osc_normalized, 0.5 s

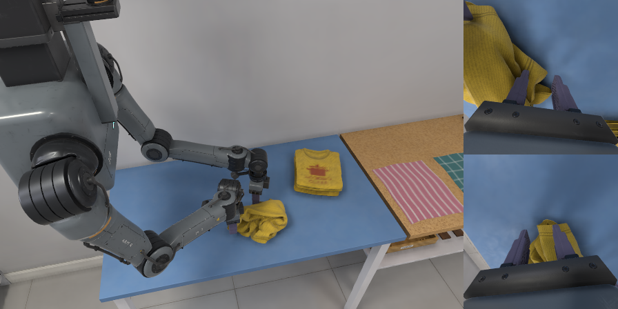R 389 31 842, 0 1 -100, 0 100 1, 43. L 514 131 856, 0 0 -100, 42 91 0, 43. Base. Camera 289 -695 1895, 11 72 -68, 98 -19 -4

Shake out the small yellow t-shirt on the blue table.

[0.006, 0.002, -0.079, -0.014, -0.001, 0.000, 0.08, 0.001, -0.002, -0.134, 0.000, 0.000, 0.000, 0.08, 0.000, 0.000, 0.000]
